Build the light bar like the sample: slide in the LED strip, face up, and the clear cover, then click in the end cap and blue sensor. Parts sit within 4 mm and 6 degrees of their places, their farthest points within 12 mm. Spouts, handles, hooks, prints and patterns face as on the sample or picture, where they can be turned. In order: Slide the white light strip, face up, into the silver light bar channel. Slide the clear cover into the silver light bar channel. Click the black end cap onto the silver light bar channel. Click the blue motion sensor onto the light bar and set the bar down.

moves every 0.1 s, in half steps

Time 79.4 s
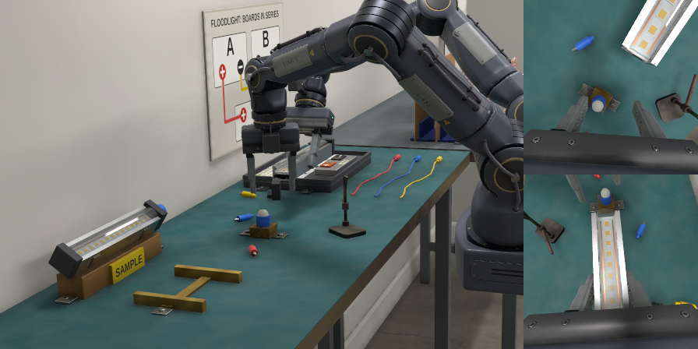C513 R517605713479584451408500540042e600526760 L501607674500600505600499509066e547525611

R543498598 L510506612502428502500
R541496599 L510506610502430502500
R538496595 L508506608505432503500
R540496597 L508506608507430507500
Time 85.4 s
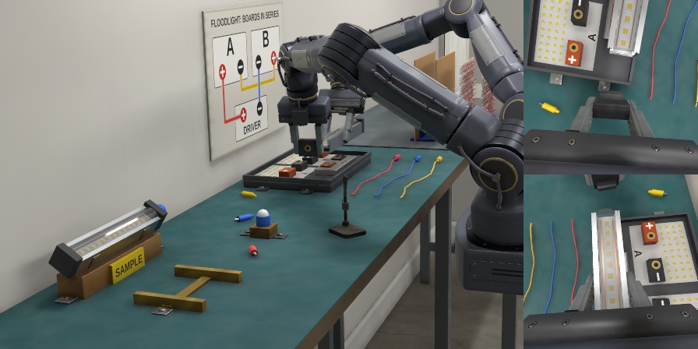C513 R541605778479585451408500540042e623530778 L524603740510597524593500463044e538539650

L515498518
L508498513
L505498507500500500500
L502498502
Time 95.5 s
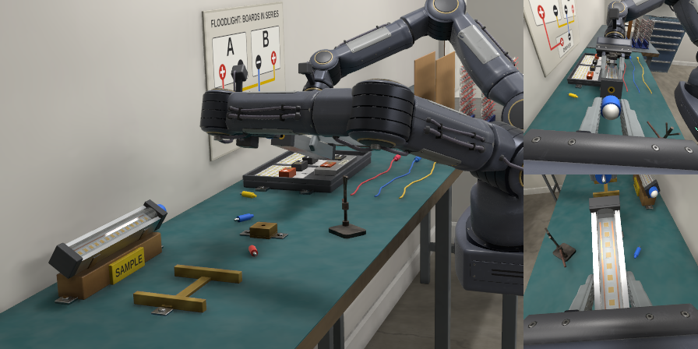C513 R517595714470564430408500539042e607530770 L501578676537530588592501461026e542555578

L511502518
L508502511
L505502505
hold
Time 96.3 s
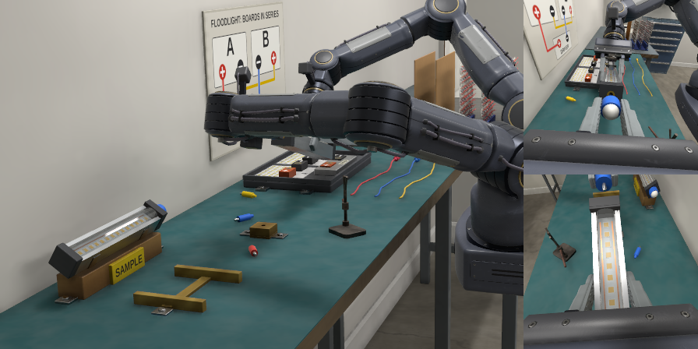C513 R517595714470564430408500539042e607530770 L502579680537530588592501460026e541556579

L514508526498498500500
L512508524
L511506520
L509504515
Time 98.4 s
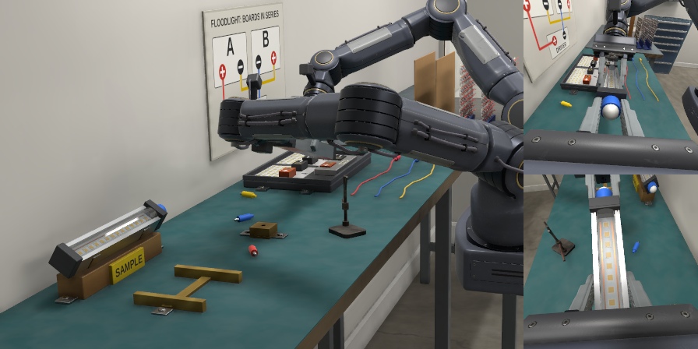C513 R518596717470565430408500539042e608530771 L507584692536531588592500462026e538556582

hold
L512498510
L506494497
L502490488
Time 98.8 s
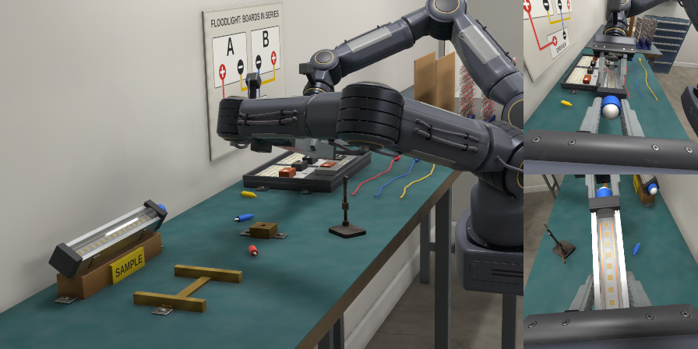C513 R518595716470565430408500539042e608530770 L507583691537531588592500461026e539556582

L499490484
L498492490
hold
hold
L502496498
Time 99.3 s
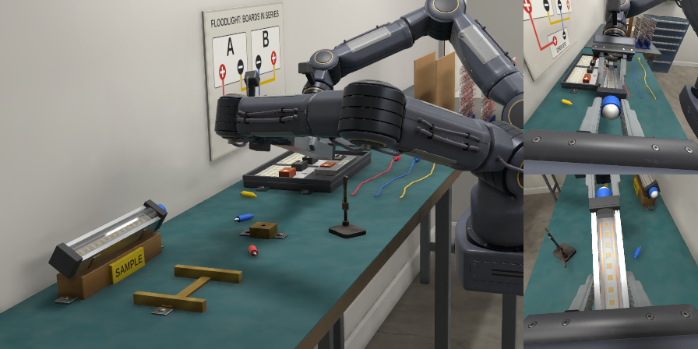C513 R517594714470564430408500539042e607530770 L506582688537531588592500461026e539555581

L502496498502500500524
hold
hold
hold
hold
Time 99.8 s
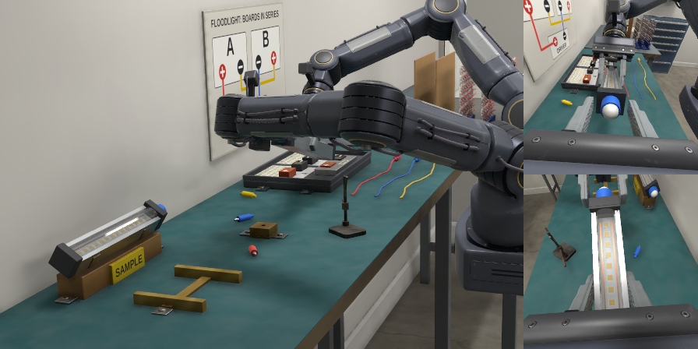C513 R517595714470564430408500539042e607530770 L506582688537531588592500461050e539556581

hold
L501498496
L492492475
R502498498502500500500 L480484451496500503500
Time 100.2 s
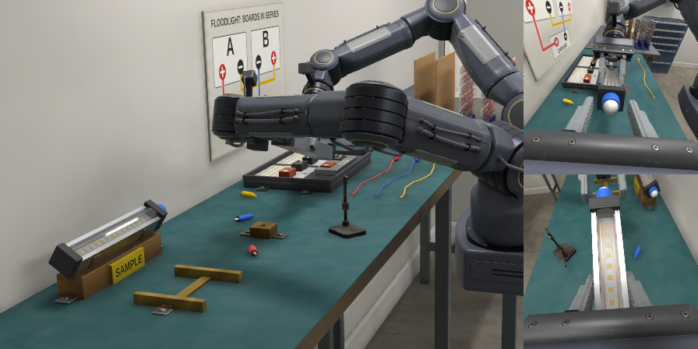C513 R517595714470564430408500539042e607530770 L505581685537531588592500461050e540556580

R501510482510494496500 L470484426487500506500
R502524461519486493500 L463488409475500510500
R502538441523482492500 L459494401468500513500
R507548432523482492500 L461496401464502514500e512468510
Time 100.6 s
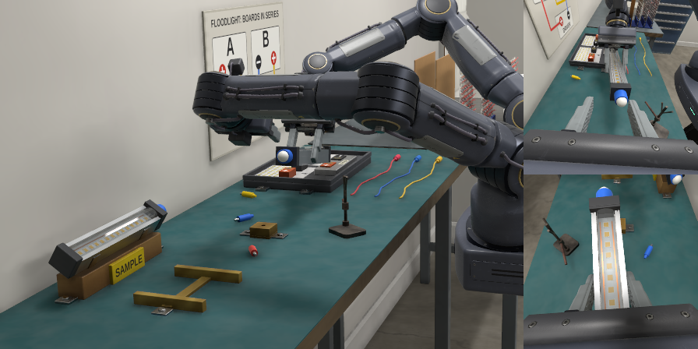C513 R517602704480575437404500530042e601529764 L496579665534550580592501461050e544549579

R511558433521486494500 L466496414466502514500e504476513
R517566442517488495500 L473498434473500510500
R520572460515490495500 L488498463483500507500
R521572478514492498500 L498500490
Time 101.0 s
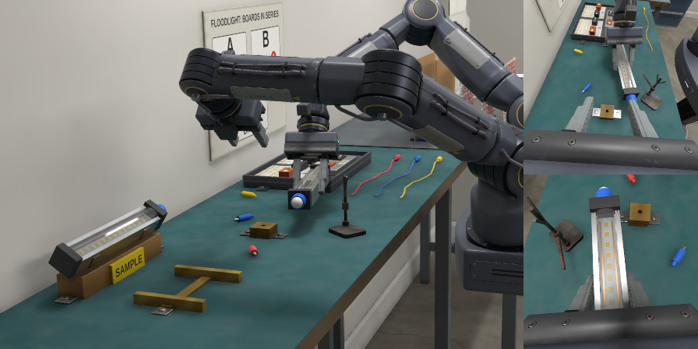C513 R520617693489583446402501521042e591531755 L491579653530564571592500461050e546544581

R515554491508494499500
R508538499
R502524502
R504514501
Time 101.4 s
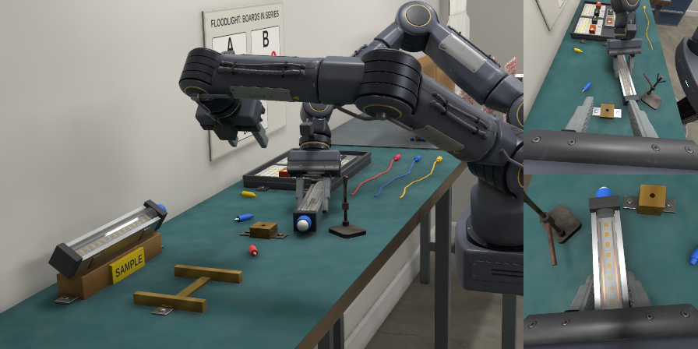C513 R521625692490585448402501519042e587534754 L491579653530564570592500461050e546544581

R504506501
R502500502
R502498500500500500500
hold
R502498502
hold
R502500502
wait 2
R502496502
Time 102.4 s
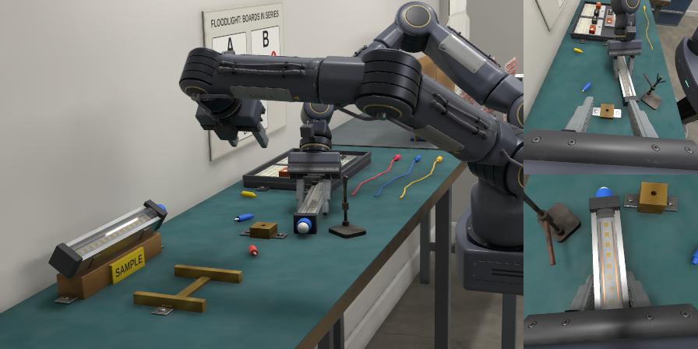C513 R521626692490585448402500519042e587535754 L491579653530564570592500461050e546544581

hold
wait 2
R502498500500500500523
hold
hold
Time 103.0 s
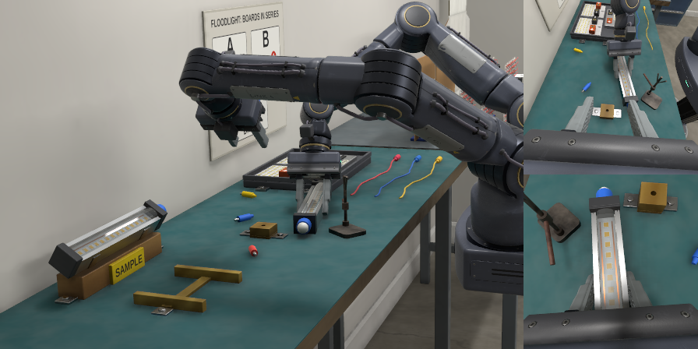C513 R521626692490585448402501519049e587535753 L491579653530564570592500461050e546544581

hold
hold
hold
hold
R504482501
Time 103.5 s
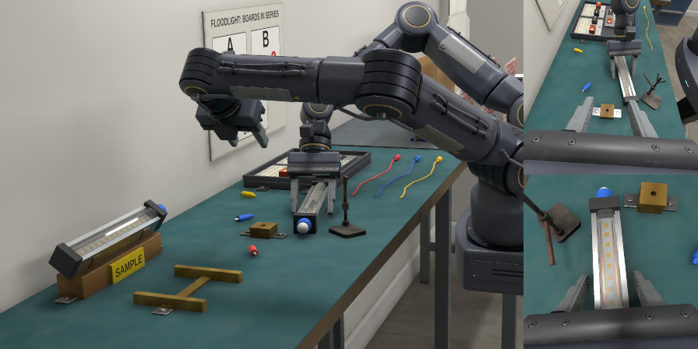C513 R521626692490585448402501519065e587535753 L491579653530564570592500461050e546544581

R502458502
R502432500
R502412500
R504416501
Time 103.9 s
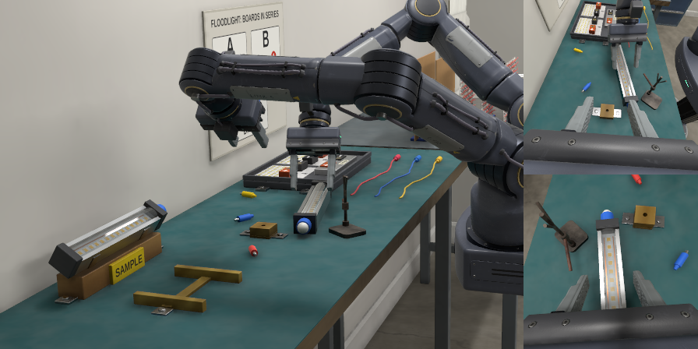C513 R521613692490585448402500519065e592529752 L491579653530564570592500461050e546544581

R502430502
R504456499
R502482500
R502496502
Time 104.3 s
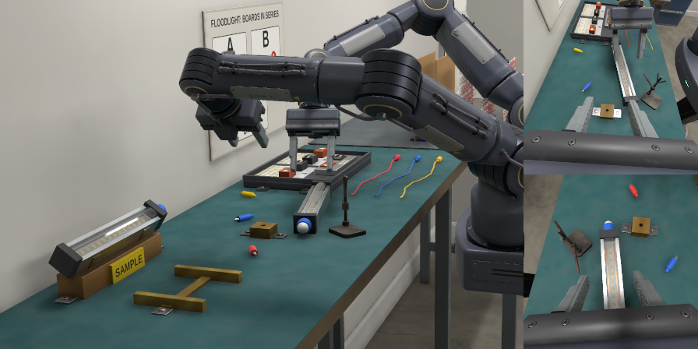C513 R521603692490585448402501519065e595525751 L491579653530564570592500461050e546544581

hold
hold
R502498502500500502500
hold
hold
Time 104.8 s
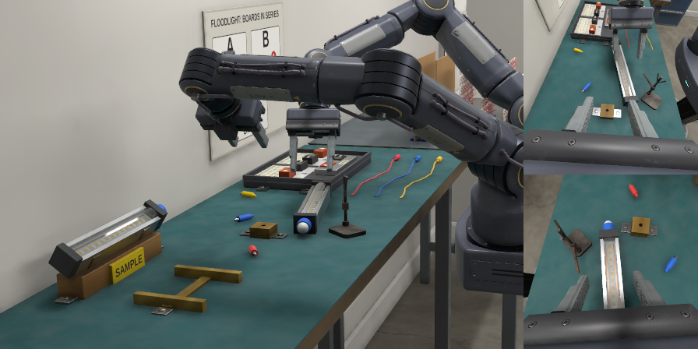C513 R521603692490585448402500519065e595525752 L491579653530564570592500461050e546544581

hold
hold
hold
hold
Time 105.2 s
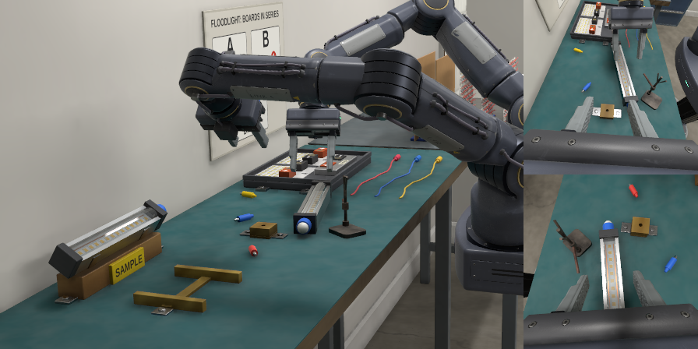C513 R521603692490585448402500519065e595525752 L491579653530564570592500461050e546544581

hold
hold
hold
hold
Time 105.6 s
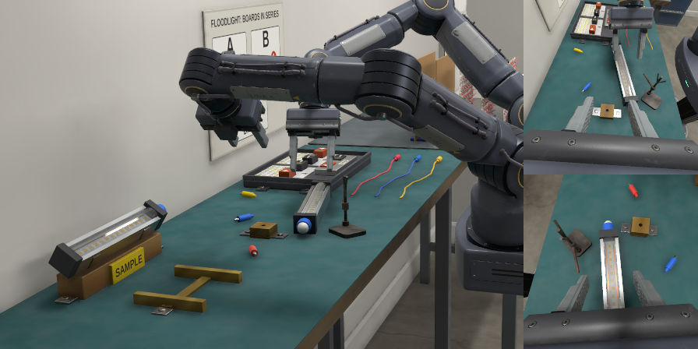C513 R521603692490585448402500519065e595525752 L491579653530564570592500461050e546544581

done
